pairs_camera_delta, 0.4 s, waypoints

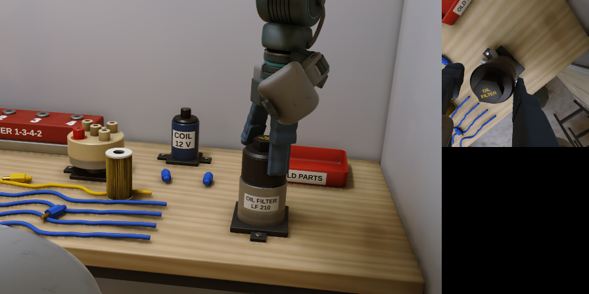R 85 28 890, -5 94 33, 37 32 -87, 84. Camera 429, 4 -94 -33

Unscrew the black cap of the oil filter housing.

position x=-34 y=-2 z=+2 rotation rx=-2.8 ry=+48.7 rz=+16.8
